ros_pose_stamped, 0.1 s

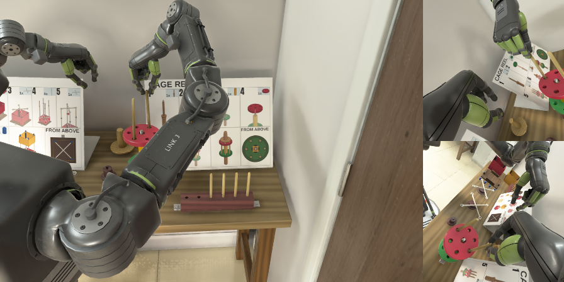R 532 -9 337, 0 0 -100, -40 92 0, 0, tips 15 37 124, 16 58 126, 7 45 66, -10 42 59, -22 41 54. L 499 153 348, 26 -14 -96, -85 44 -29, 7, tips 15 -31 125, 15 -62 125, 6 -44 74, -10 -40 66, -21 -39 60. Base. Camera -232 -503 836, 74 30 -60, 38 -93 1
right_pose: {position: {x: 0.5318, y: -0.0092, z: 0.3373}, orientation: {x: 0.203, y: -0.979, z: 0.000, w: 0.001}}
right_gripper: {position: 0.0000}
right_thumb: {thumb_x: 0.0148, thumb_y: 0.0368, thumb_z: 0.1243}
right_index: {index_x: 0.0159, index_y: 0.0577, index_z: 0.1260}
right_middle: {middle_x: 0.0066, middle_y: 0.0446, middle_z: 0.0664}
right_ring: {ring_x: -0.0100, ring_y: 0.0418, ring_z: 0.0590}
right_little: {little_x: -0.0218, little_y: 0.0408, little_z: 0.0538}
left_pose: {position: {x: 0.4989, y: 0.1527, z: 0.3478}, orientation: {x: -0.512, y: 0.846, z: -0.127, w: 0.077}}
left_gripper: {position: 0.0069}
left_thumb: {thumb_x: 0.0151, thumb_y: -0.0307, thumb_z: 0.1245}
left_index: {index_x: 0.0154, index_y: -0.0616, index_z: 0.1253}
left_middle: {middle_x: 0.0061, middle_y: -0.0436, middle_z: 0.0743}
left_ring: {ring_x: -0.0097, ring_y: -0.0402, ring_z: 0.0661}
left_little: {little_x: -0.0212, little_y: -0.0394, little_z: 0.0599}
base: {forward: 0.0000, left: 0.0000, turn_left: 0.000}

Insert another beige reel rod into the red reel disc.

right_pose: {position: {x: 0.5318, y: -0.0091, z: 0.3369}, orientation: {x: 0.203, y: -0.979, z: 0.000, w: 0.001}}
right_gripper: {position: 0.0066}
right_thumb: {thumb_x: 0.0148, thumb_y: 0.0308, thumb_z: 0.1243}
right_index: {index_x: 0.0149, index_y: 0.0637, index_z: 0.1250}
right_middle: {middle_x: 0.0066, middle_y: 0.0446, middle_z: 0.0684}
right_ring: {ring_x: -0.0100, ring_y: 0.0418, ring_z: 0.0611}
right_little: {little_x: -0.0210, little_y: 0.0400, little_z: 0.0545}
left_pose: {position: {x: 0.4990, y: 0.1527, z: 0.3478}, orientation: {x: -0.512, y: 0.846, z: -0.127, w: 0.077}}
left_gripper: {position: 0.0070}
left_thumb: {thumb_x: 0.0152, thumb_y: -0.0308, thumb_z: 0.1245}
left_index: {index_x: 0.0149, index_y: -0.0619, index_z: 0.1252}
left_middle: {middle_x: 0.0061, middle_y: -0.0435, middle_z: 0.0743}
left_little: {little_x: -0.0210, little_y: -0.0394, little_z: 0.0601}
base: {forward: -0.0001, left: -0.0001, turn_left: 0.000}
